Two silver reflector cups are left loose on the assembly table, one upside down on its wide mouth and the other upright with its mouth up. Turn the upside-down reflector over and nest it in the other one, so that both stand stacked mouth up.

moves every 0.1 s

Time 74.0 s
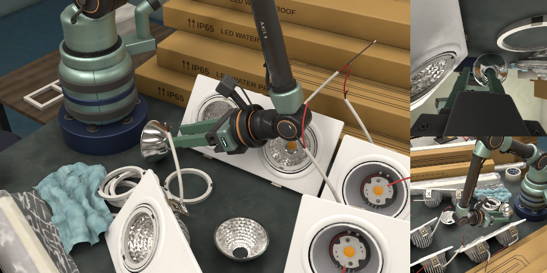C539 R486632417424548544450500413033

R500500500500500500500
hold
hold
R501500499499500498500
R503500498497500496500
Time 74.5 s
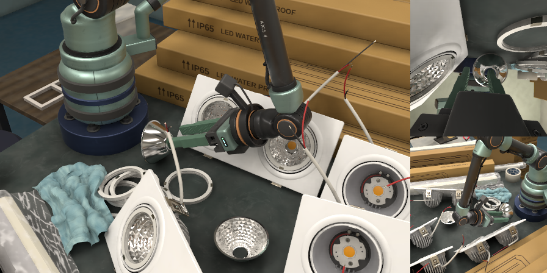C539 R486632417425549543450500413033

R505501497495500492500
R506502497494500489500
R507502497493500488500
R508503496493500487494
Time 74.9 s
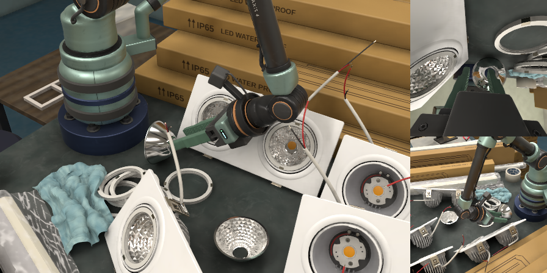C539 R488633416432563539450500413033

R508504495493500488500
R507505494493501488487
R506507493494502489500
R505507492494502490494
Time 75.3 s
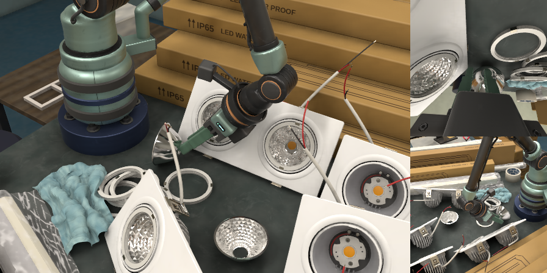C539 R491635414445577532449500414020

R505505493494502491500
R506503494495501491500
R508500494495500492500
R509497494495500492500
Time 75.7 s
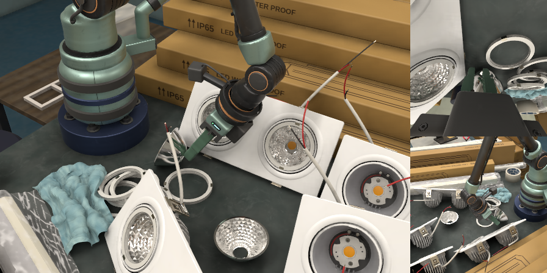C539 R494637411456586527448500415014

R509496496495500493500
R509496496496500494500
R508496497497499495500
R505496498498499496500
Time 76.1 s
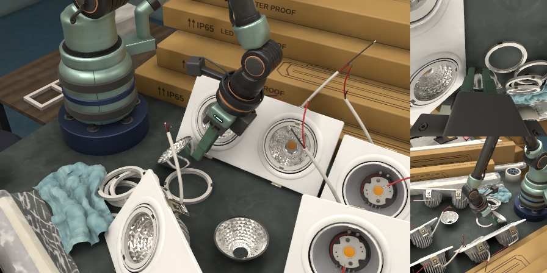C539 R497635409465591522448500415014

R503498499
R501499499499500499500
R500500500
hold
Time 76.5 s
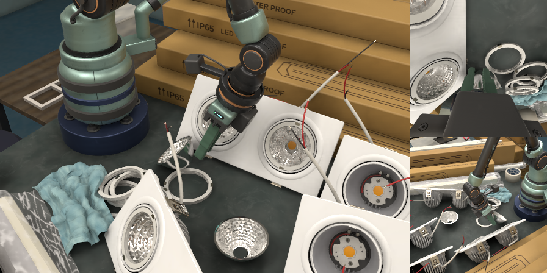C539 R498634409467592520448500414014

R500499500500501500500
R500493499497507501500
R500487498494514501503
R499485497490524502500
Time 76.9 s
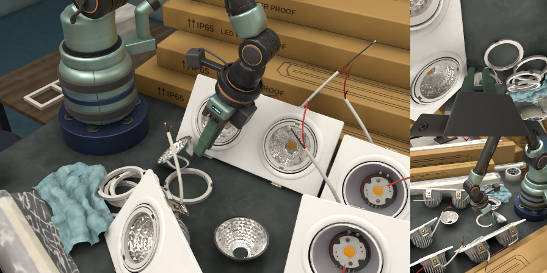C539 R498631408468593520440496420014

R497486497488533503508
R495489498486537503500
R494492499486538502506
R493494500487538502500
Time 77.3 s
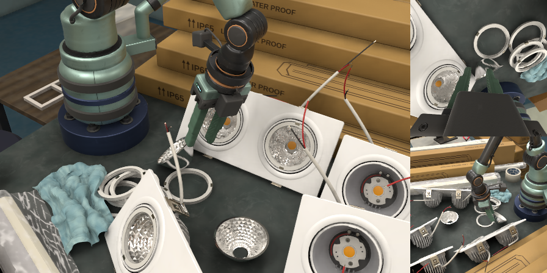C539 R496627407474595517410483461028

R492496500488539502500
R491498501489539502500
R492499502489538501500
R493501502492531501500
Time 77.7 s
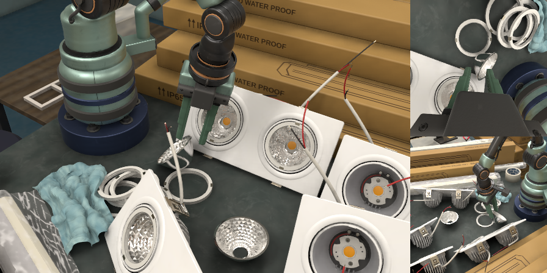C539 R493626408480597514403478511028

R495502501494523501503
R497502501497513501500
hold
R500500500500500500500
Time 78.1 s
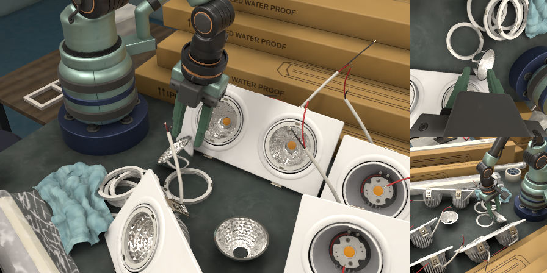C539 R491626408483598512410480540031

hold
hold
hold
R500503501
R500507501500501500500
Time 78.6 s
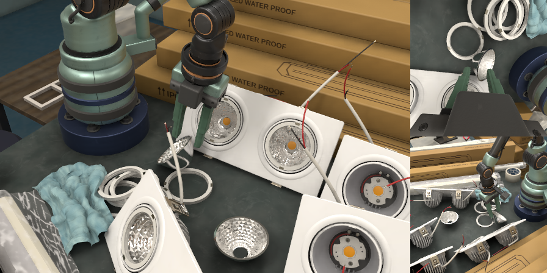C539 R491627408483598512410480539031

R499510501
R499510501500501500500
R500508501500501500500
R500506501500501500500
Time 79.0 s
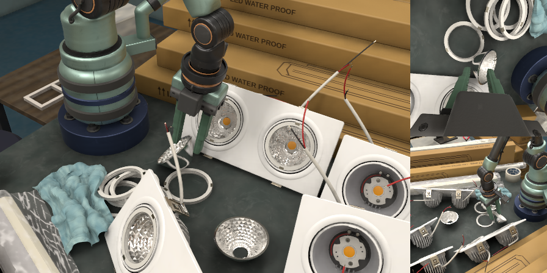C539 R491630409483598512411479541031

hold
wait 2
R500500500500500500497
hold
hold
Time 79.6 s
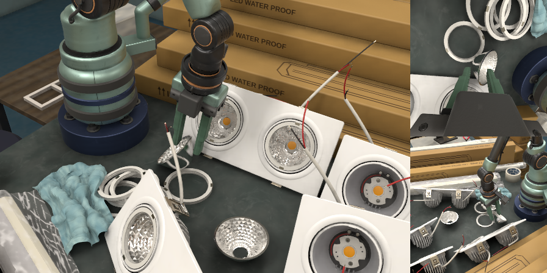C539 R491631409483598512411479541030

R500500500500500500497
R500500500500500500497
R500500500500500500497
R500500500500500500497
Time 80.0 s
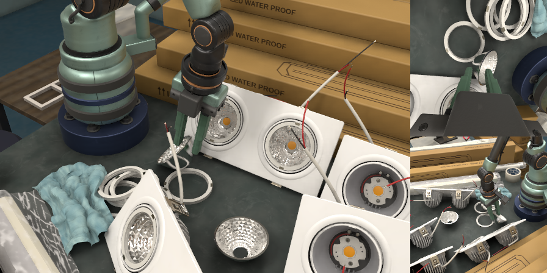C539 R491631409483598512411479541022

R500500500500500500497
R500500500500500500497
R500500500500500500497
R500500500500500500497
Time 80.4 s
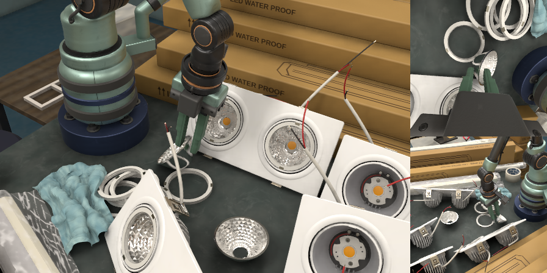C539 R491631409483598512411479541016

R500500500500500500497
R500500500500500500497
R500500500500500500497
R500500500500500500497
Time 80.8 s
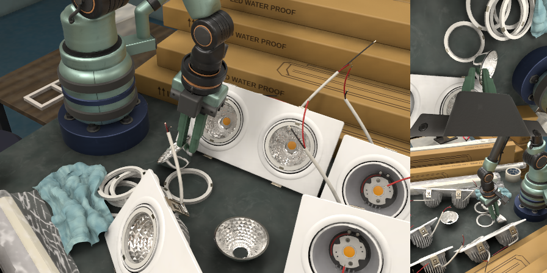C539 R491631409483598512411480541010

R500500500500500500497
R500500500500500500497
hold
R500500500500500500497
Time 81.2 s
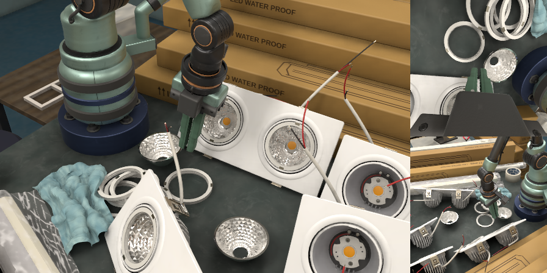C539 R491631409483598512411480541000

hold
hold
hold
R498501499502503503522
R497501498503507507500
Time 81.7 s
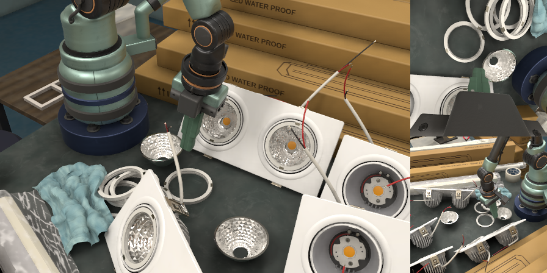C539 R491631409482597513412478542000

R495502497505510510500
R494503497505512512500
R493506498505512512500
R492508499505510511500
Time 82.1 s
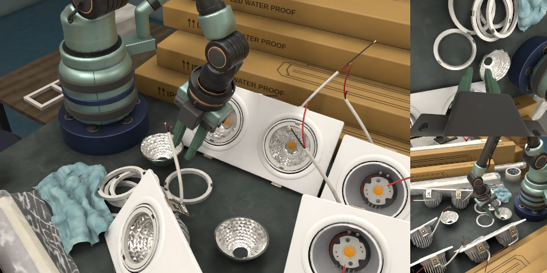C539 R488633407470592524425461553022

R493510501503507507500
R495510503501503503500
R497508503500501501500
R498505502
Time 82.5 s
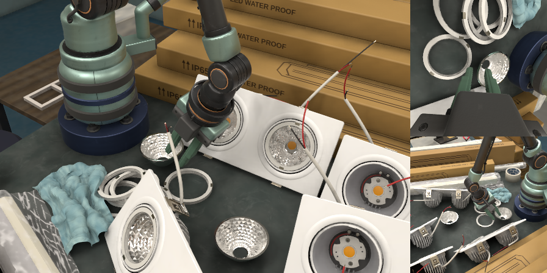C539 R486637408465589529431454556022

hold
hold
R500500500
hold
R500500500500500500497
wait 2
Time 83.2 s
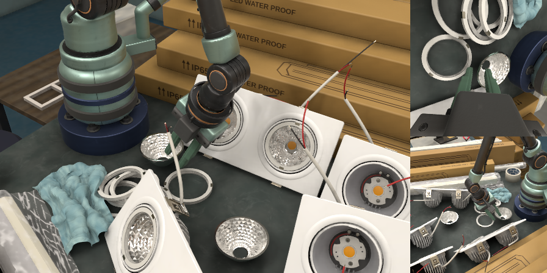C539 R486637408465589529431455557021

R500500500500500500497
R500500500500500500497
hold
R500500500500500500497
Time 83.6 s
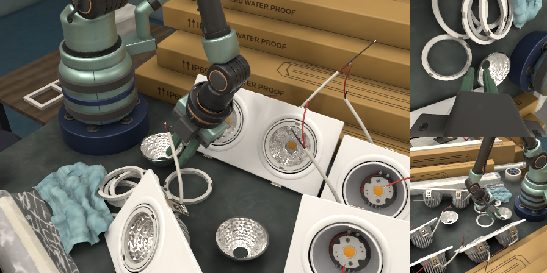C539 R486637408465589529431455557016

hold
R500500500500500500497
hold
R500500500500500500497
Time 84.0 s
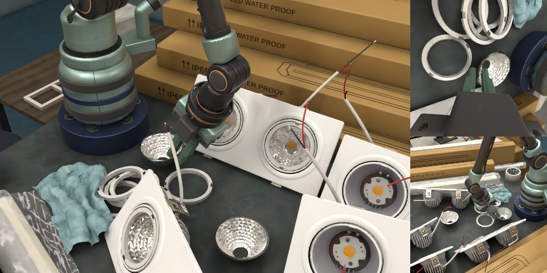C539 R486637408465589529431455557010

hold
R500500500500500500497
hold
hold
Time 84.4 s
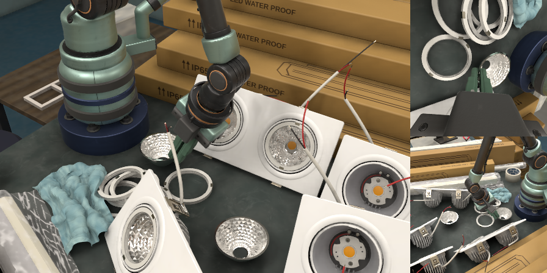C539 R486637408465589529431455557003

R500500500500500500507
hold
hold
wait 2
R501495499
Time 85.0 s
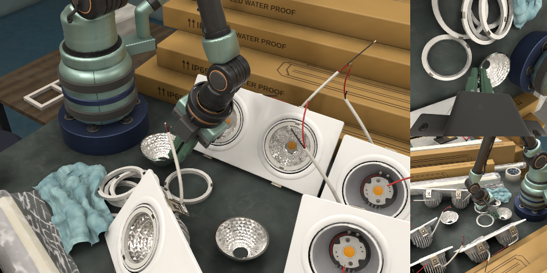C539 R486637408465589529431455557004

R503489497499500499500
R508484491497501496500
R512481485495502494500
R518478479494503493500
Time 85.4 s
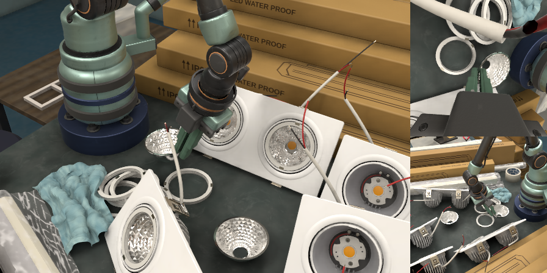C539 R489630404471592525430462560004

R523478474493503492500
R526479471493503492500
R527482470493503493500
R528484469494503494500
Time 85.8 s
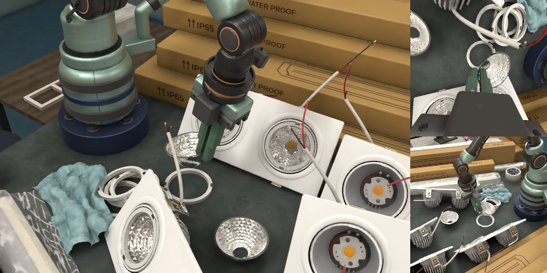C539 R500621391482597516429476566004

R528487468495502495500
R528490466497502496500
R527493464498503498500
R524497463501503501500
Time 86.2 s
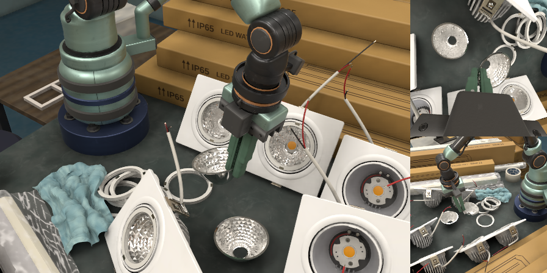C539 R511617377486598513431481570004

R521501462503503503500
R517507462506503505500
R514511464507503506500
R508514470508503507500
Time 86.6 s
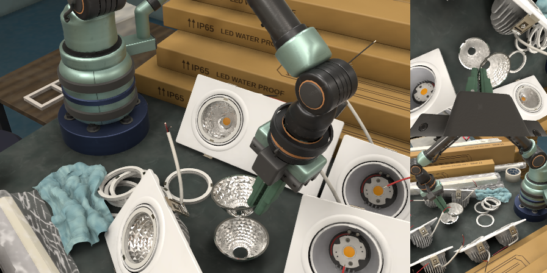C539 R518620361479595524436469570004

R504515476507503506500
R501514484505503505500
R501511490503502503500
hold
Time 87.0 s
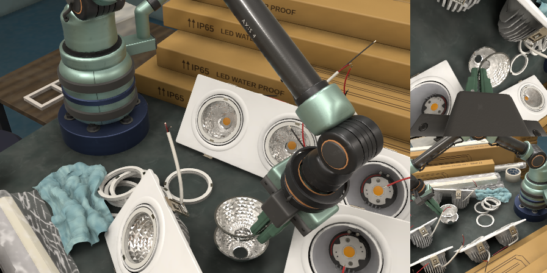C539 R518626355474591531441459570004

hold
R500500500
hold
R500501500
R500504500
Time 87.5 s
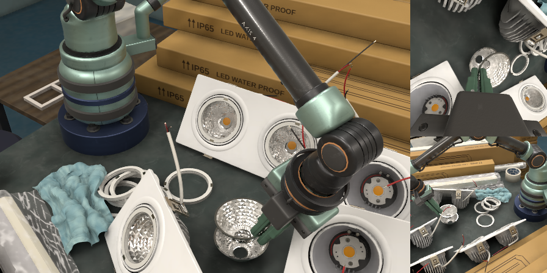C539 R518626355474592531441460570004

R500509500500499499500
R500512500
R500513500499499499500
R500512500
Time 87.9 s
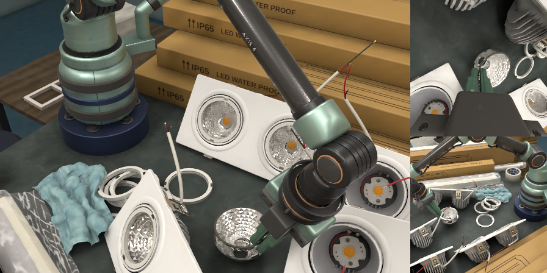C539 R518631355475592530439461569004

R500510500
R501507500
R501504500500499499500
hold
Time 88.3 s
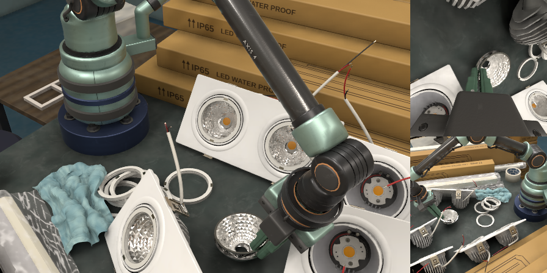C539 R518634355475592530438462569004

hold
hold
hold
R500500500500501500520
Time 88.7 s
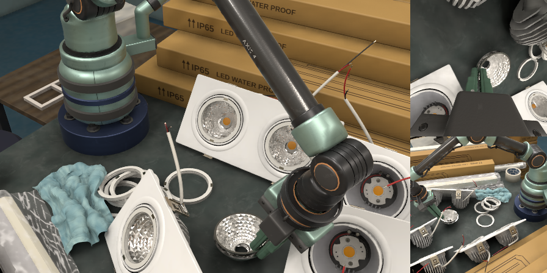C539 R518633355475592529438462569004

hold
R500500500500500500500
hold
R500497499
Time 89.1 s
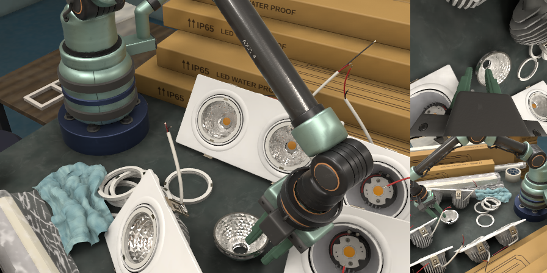C539 R518633355475592529439462569024

R502491497499500499500
R503482496496500497500
R504473495493500494500
R504470496492500493500
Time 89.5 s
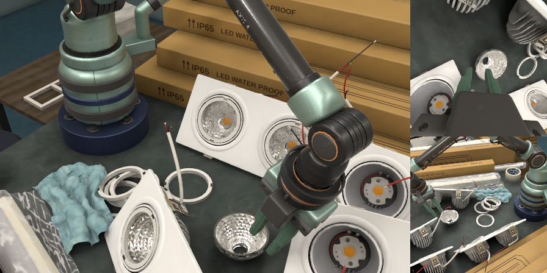C539 R519627353480595524437468571024

R503473497493500494500
R501482499496500497500
R500492500
R500498500500500500500
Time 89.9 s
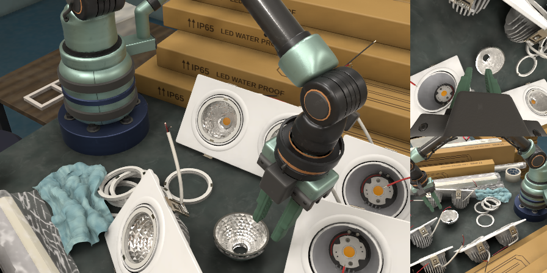C539 R520619353485597518436477573024

R500500500
hold
hold
hold
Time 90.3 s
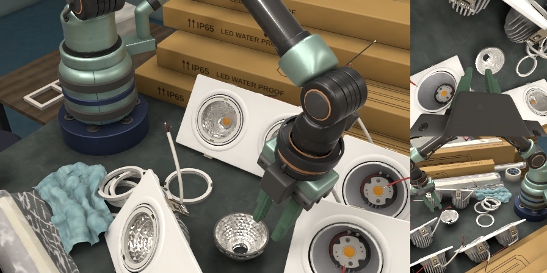C539 R520619353485597518436477573024

hold
hold
hold
hold
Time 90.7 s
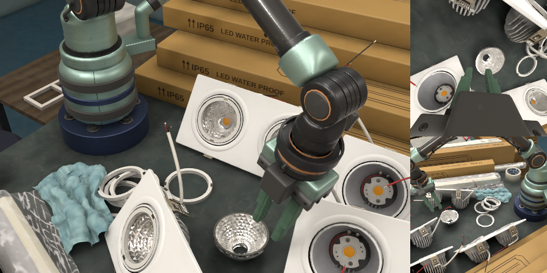C539 R520619353485597518436477573024

done
